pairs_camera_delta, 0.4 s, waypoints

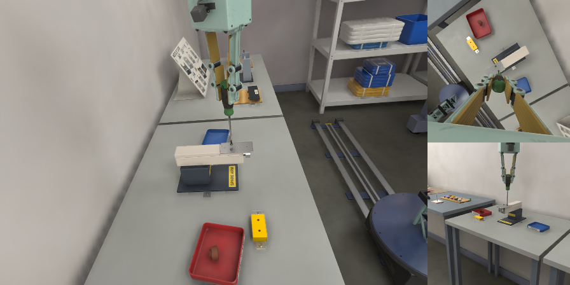R 35 -135 634, 12 80 59, -72 -34 60, 30. Camera 570, -11 -80 -58

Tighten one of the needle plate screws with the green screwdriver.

position x=+0 y=+0 z=+0 rotation rx=-4.3 ry=-30.4 rz=-22.2 grip=-8
